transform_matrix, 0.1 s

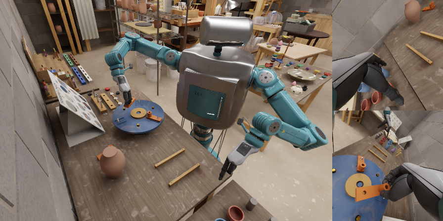R 381 -359 192, 0 -1 -100, 58 82 -1, 15, tips 14 30 124, 24 60 125, 6 60 126. L 482 219 133, 0 0 -100, -92 39 0, 72, tips 15 12 123, 16 -106 124, 6 -44 74. Base. Camera 944 160 706, -71 -35 -61, -47 88 3
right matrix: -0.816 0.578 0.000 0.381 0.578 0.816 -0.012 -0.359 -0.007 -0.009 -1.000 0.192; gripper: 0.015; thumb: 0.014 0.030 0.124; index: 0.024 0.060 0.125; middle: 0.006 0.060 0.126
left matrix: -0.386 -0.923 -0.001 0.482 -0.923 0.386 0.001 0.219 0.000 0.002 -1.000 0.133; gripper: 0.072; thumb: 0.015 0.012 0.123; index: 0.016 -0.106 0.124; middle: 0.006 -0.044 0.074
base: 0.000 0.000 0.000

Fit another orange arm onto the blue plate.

right matrix: -0.904 0.428 -0.001 0.341 0.428 0.904 -0.002 -0.362 0.000 -0.002 -1.000 0.187; gripper: 0.001; thumb: 0.016 0.047 0.119; index: 0.023 0.054 0.123; middle: 0.006 0.052 0.123
left matrix: -0.386 -0.923 -0.001 0.482 -0.923 0.386 0.001 0.219 -0.001 0.002 -1.000 0.133; thumb: 0.016 0.011 0.124; index: 0.016 -0.105 0.124; middle: 0.006 -0.044 0.075
